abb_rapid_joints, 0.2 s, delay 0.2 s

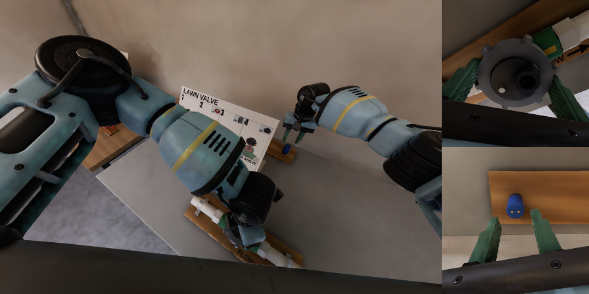R joints 105 25 -85 51 -97 86 -137, 657 -258 100, 0 0 -100, 30 95 -1, 40. L joints 129 -2 -117 117 -88 59 44, 297 -42 86, 0 -1 -100, -95 -33 0, 86. Torso joints 427. Base. Head 5 48. Camera 182 7 554, 67 6 -74, 9 -100 0
T_ROB_R: MoveAbsJ [105.5,24.7,-84.9,50.8,-97.3,86.1,-136.7], vmax, fine, tool0;
T_ROB_R: g_MoveTo 40.0;
T_ROB_L: MoveAbsJ [128.9,-2.3,-116.8,116.5,-88.5,59.0,44.1], vmax, fine, tool0;
T_ROB_L: g_MoveTo 86.2;
Set_torso [426.6];
Set_base [0.0,0.0,0.0];
Set_head [4.9,48.1];

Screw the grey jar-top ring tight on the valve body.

T_ROB_R: MoveAbsJ [105.5,24.6,-84.9,50.7,-97.3,86.2,-136.7], vmax, fine, tool0;
T_ROB_L: MoveAbsJ [128.7,-2.1,-116.8,116.6,-88.8,59.5,-5.9], vmax, fine, tool0;
T_ROB_L: g_MoveTo 76.7;
Set_head [5.1,48.2];
